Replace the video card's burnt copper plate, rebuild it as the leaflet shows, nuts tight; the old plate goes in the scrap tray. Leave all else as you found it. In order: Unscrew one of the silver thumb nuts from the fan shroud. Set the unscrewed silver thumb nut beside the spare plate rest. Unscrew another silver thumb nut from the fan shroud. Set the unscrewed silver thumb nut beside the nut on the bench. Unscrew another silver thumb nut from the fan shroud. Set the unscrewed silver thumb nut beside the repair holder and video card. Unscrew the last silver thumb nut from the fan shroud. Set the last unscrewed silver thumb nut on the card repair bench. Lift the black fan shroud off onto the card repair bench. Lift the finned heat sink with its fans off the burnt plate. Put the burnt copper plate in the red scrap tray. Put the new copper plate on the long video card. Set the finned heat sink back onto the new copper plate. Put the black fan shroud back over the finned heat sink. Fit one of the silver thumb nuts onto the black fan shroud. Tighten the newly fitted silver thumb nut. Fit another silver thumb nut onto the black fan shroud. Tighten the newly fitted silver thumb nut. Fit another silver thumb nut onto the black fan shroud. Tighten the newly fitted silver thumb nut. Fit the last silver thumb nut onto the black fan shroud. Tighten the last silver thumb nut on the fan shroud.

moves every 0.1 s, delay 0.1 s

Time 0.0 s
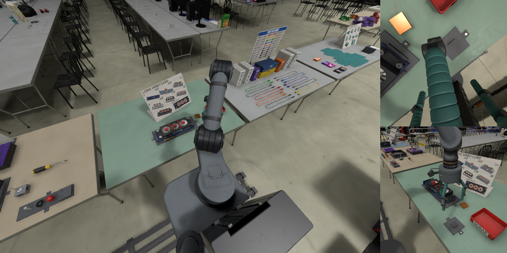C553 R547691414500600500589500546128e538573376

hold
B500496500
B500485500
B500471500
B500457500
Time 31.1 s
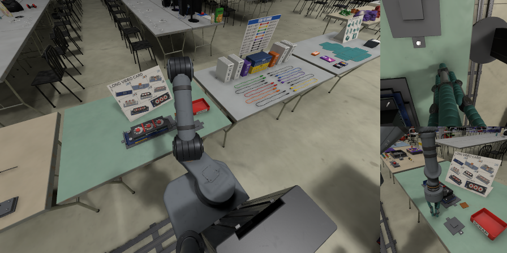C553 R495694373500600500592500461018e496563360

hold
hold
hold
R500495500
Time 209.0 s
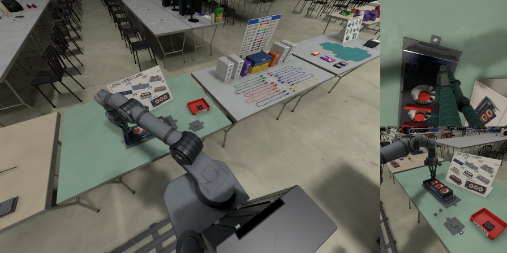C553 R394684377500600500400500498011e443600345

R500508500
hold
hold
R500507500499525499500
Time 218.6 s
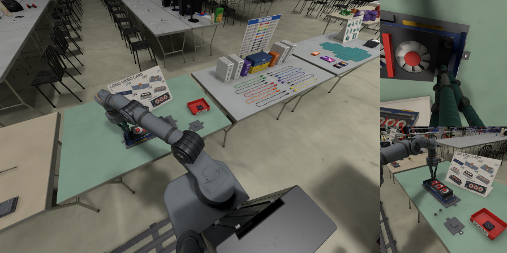C553 R394684377500600500490500400011e443604345

R500500500500441501500
R500500500500441500500
R500500500500441500500
R500501500500440500500
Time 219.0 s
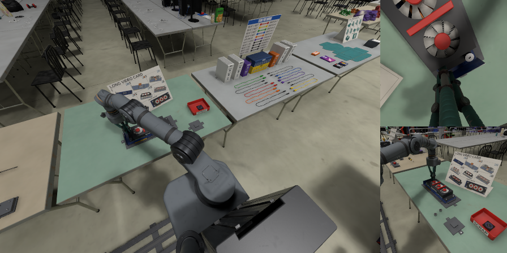C553 R394684377500600500571500430011e442602345

R500501500500441500500
R500500500499441500500
R500500500499441500500
R500500500500440501500
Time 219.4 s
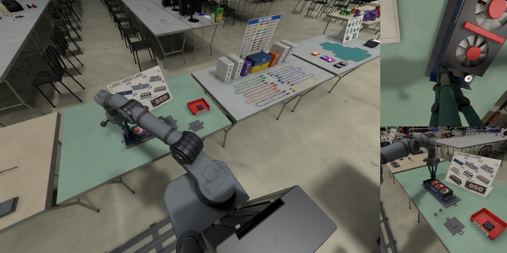C553 R394684377500600500599500511011e442602345

R500500499500441501500
R501500500500441500500
R500500500500441500500
R500500500500441500500
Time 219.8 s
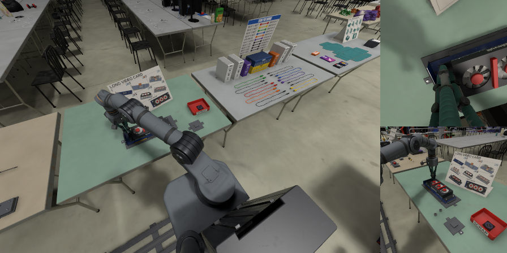C553 R394684377500600500554500584011e442601345

R500500500500441500500
R500501500500445500500
R500508500500466500500
R501514500500492499500
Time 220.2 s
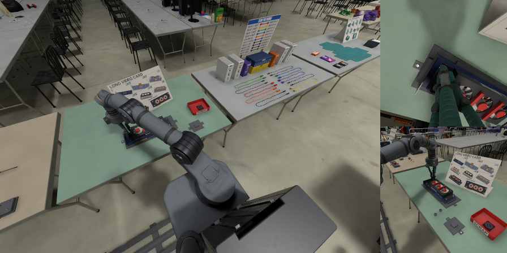C553 R394684377500600500471499596011e442601345

R501513500500523499500e500514501
R501513500499547499500e501511502
R501513500499558499500
R501513500499561499500
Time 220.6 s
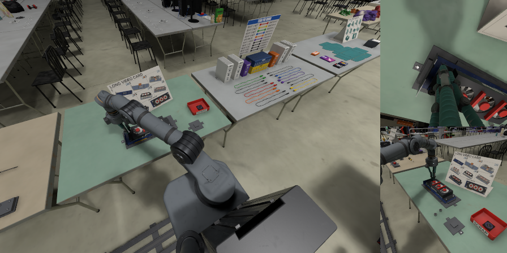C553 R393685378499600501494499600011e442603346

R501513500499561499500
R501513500499560499500
R501513500499560499500
R501513499499561499500e501509502
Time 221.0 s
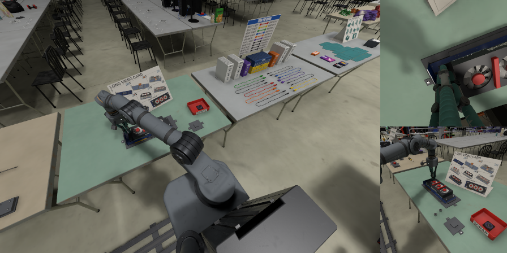C553 R393685378499600501573500568011e441603346

R501513499499561499500
R500513499499561499500
R500513499499560499500
R500513499499560499500
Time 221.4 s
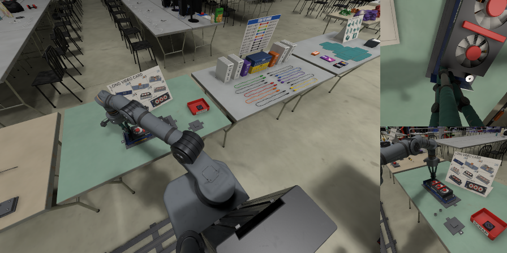C553 R393685378499600501599501485011e442604346

R500513499499561499500
R500513499500560499500
R500513499500560499500e501508501
R499513499499561499500e500513501
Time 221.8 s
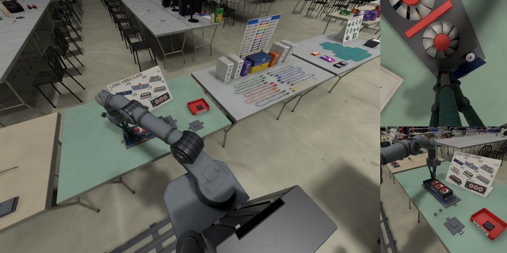C553 R393685378499600501552501414010e442604346

R499513499499561499500
R499513499499561499500
R500513499499561499500
R499512498499557499500
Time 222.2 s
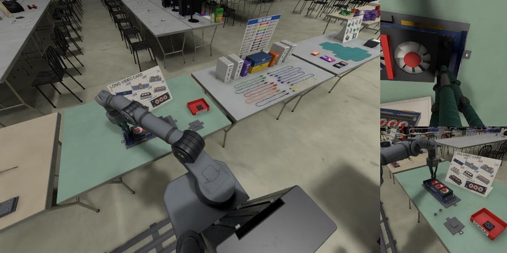C553 R393685378499600501466500406010e442605347

R498506498500536499500
R498498498500514499500
R499488498
R500479500
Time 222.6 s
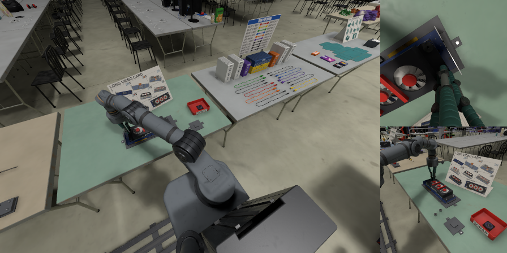C553 R394685377500600500423500436011e444605346

R501484500
hold
hold
hold
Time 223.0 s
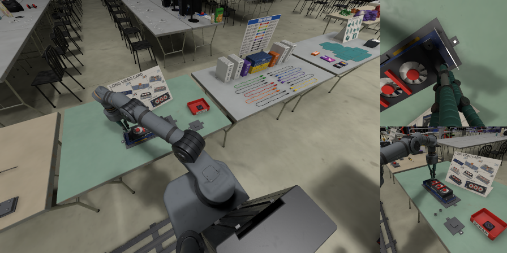C553 R394679377500600500422500437011e443601346

hold
R503493500500498500517e503499502
R507487501500495500500e509489503
R519486502500490500500e520480507
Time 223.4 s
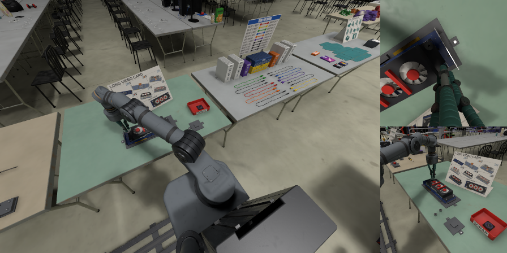C553 R394678377500600500423500436011e444601346

R532490502500485500500e532474509
R543495503500479500500
R550498502499473500500
R552500501499470500500
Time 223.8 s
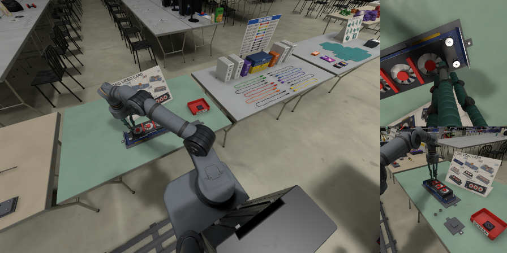C553 R407674378500600501439501421028e457591348

R552500502499468500500
R552500502499466499500
R552500503499464499500
R552500503499463499500
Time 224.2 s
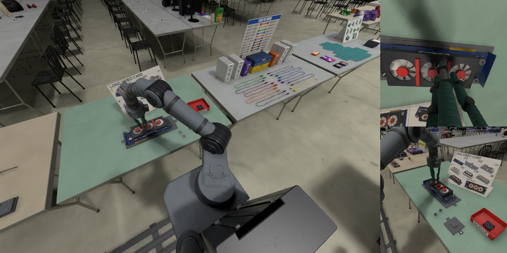C553 R429674379499600501483501402028e477580350

R552500503499464500500
R552500503499464500500
R552500502499464499500
R551499502499465499500
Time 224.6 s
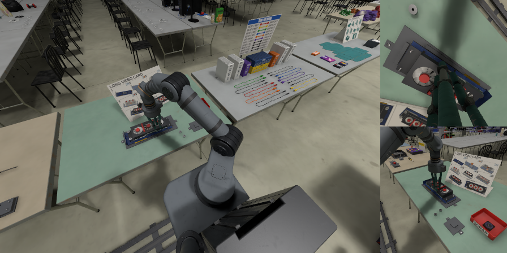C553 R452674380499600501537501407028e494572349

R551500503499467499500e535488498
R552502503499469500500e537493498
R550504503499472500500e533492499
R540511502500478500500e522497502
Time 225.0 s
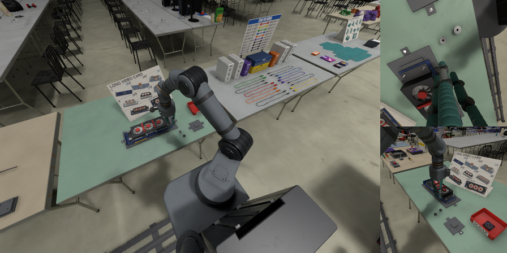C553 R474674381499600500577501436028e510567348

R527519501500483499500e512505503
R514520501499489499500
R505516500499494499500
R501509500
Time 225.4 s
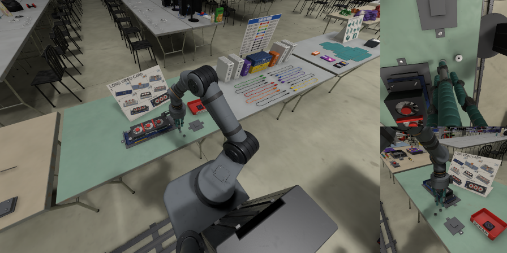C553 R487680382500600500591500459028e516567349

hold
hold
R500500500
R500501500
R499506500
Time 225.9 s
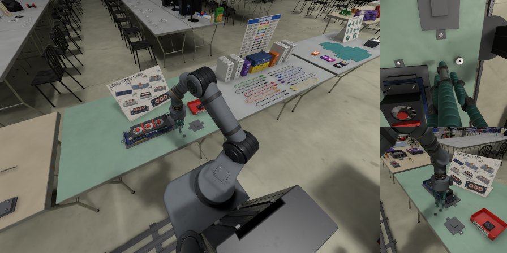C553 R487682382500600500592500461028e515568350

R499511499
R499516499
R499518500
R500516500
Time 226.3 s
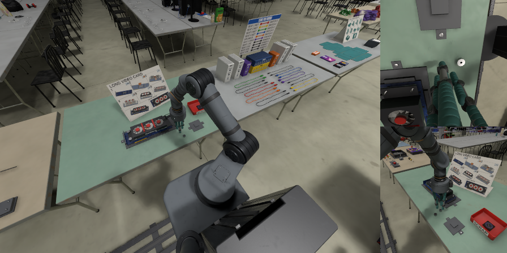C553 R487686382500600500592500461028e514571351

R500512500
R500509500
R500508500
hold
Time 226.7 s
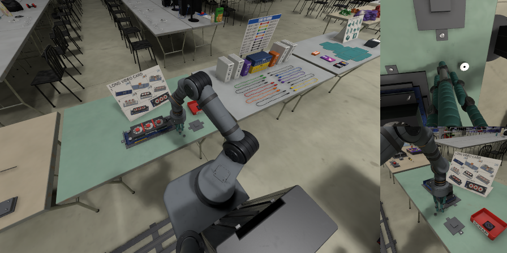C553 R487692382500600500592500461028e513575353

hold
R500500500
hold
R500500500501500500484
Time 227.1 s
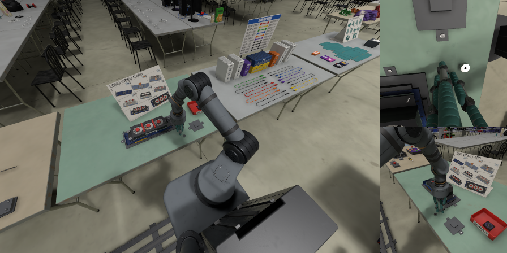C553 R487693382500600500592500461028e512575353

hold
R500500500500500500500
hold
hold
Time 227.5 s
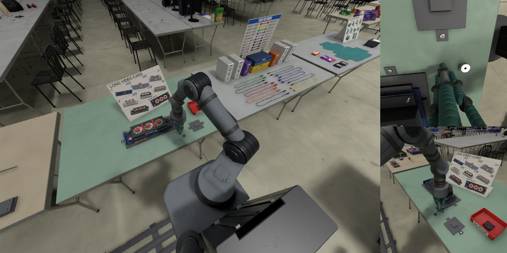C553 R487693382500600500592500461020e512575353

hold
hold
R500500500500500500490
R500499500500499500500
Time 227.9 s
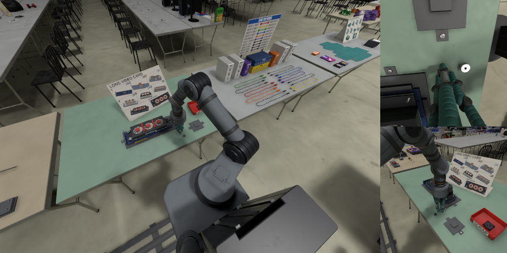C553 R487693382500600500592500461019e512575353

R500491500500497500500
R499482501500493500500
R496471504500480500500
R491465508499466500500
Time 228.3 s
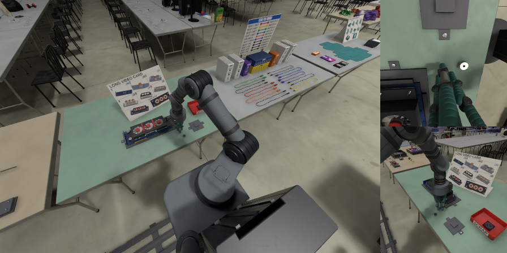C553 R486688382500600500595500469019e513573352

R483469516499456500500
R477477524500451500500
R473486528500449500500
R471492529500448500500
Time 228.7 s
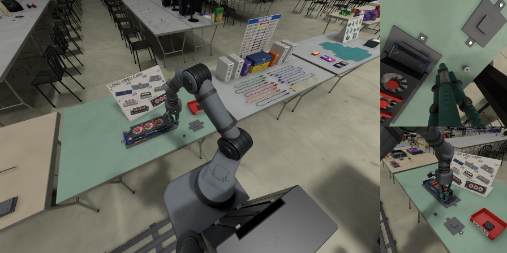C553 R479675390499600500594501535019e511567353

R470497529501448500500e477517517
R470500530501449500500e476519517
R471502530501453501500e475520519
R472504528501459501500e476521517
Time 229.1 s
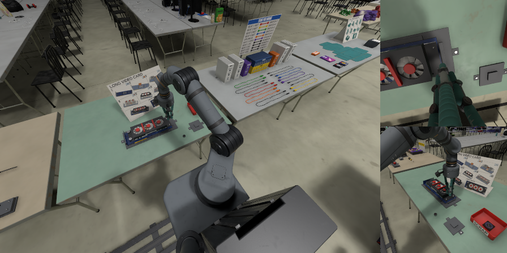C553 R466675403500600499544501590019e501575362

R480508520501470500500e482519511
R489511511501481500500
R495507505501491501500
hold
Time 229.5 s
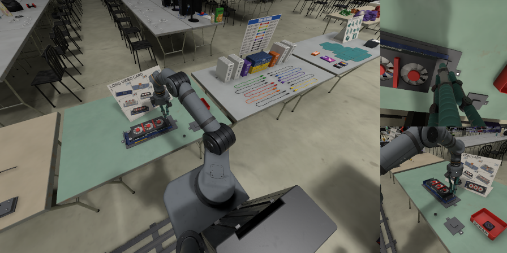C553 R459678410501600499506501600019e493583367

R500500500
hold
R500501500
R501504501
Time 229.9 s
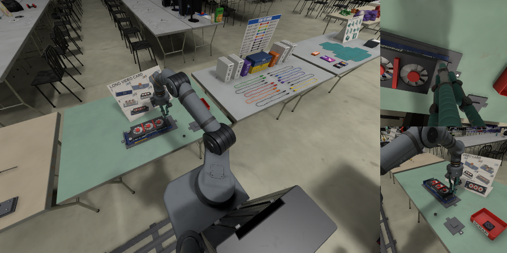C553 R458679410500600500505500600019e493583368

R501509502
R501511501
R500510500
R500507500
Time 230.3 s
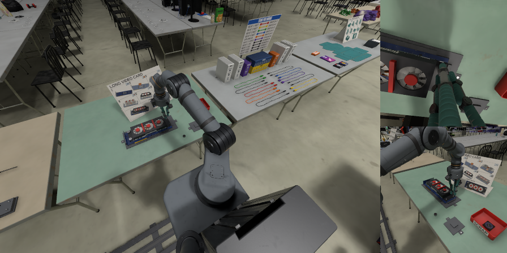C553 R459682411500600500506500600019e492585368

R500506500
R500506500
R500506500
R500507500
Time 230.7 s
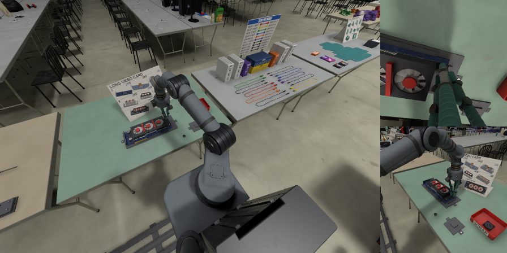C553 R459684411500600500506500600019e492587369

R500508500
R501507500
hold
hold
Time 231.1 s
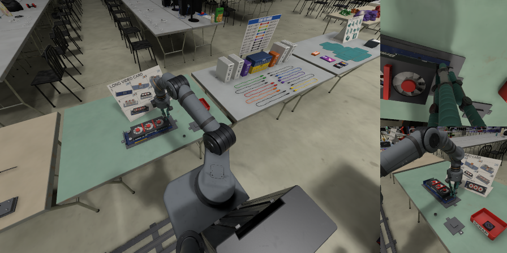C553 R459687411500600500505500600019e492588369

R500501500500500500510
R500501500500500500506
hold
hold
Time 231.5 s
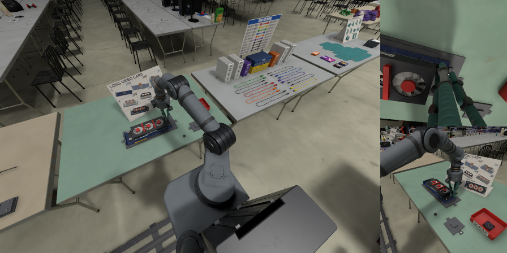C553 R459687411500600500506500600025e492588369

R500497500
R500494500
R500492500
R500492500
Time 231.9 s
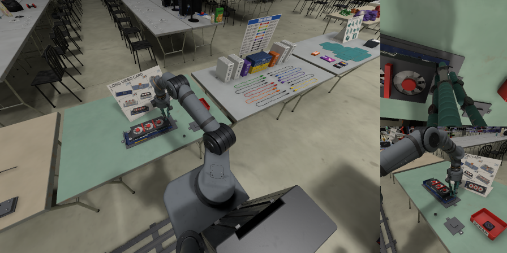C553 R459685411500600500506500600025e492587369

R500494500
hold
hold
hold
R499500500500500500486
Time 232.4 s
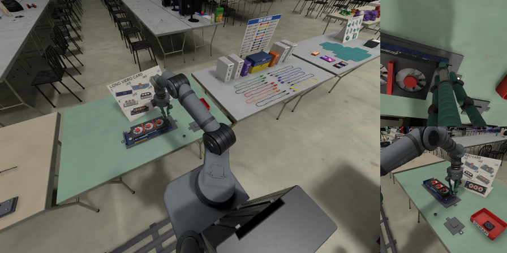C553 R459683411500600500505500600025e492586368

hold
R500500500
hold
hold
